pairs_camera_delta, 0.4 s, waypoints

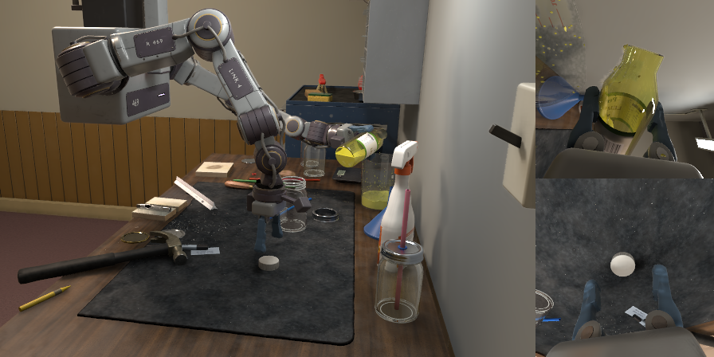R 3 128 1038, -1 96 28, -42 25 -87, 72. L 276 -98 1347, 71 21 -68, -16 -88 -44, 67. Base. Camera 483, 1 -96 -28

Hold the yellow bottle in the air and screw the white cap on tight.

R: position x=+0 y=-1 z=+0 | L: position x=-5 y=-3 z=-6 rotation rx=+14.3 ry=+4.3 rz=-13.9 grip=-9 | base forward=+0 left=+0 turn_left=+0.0
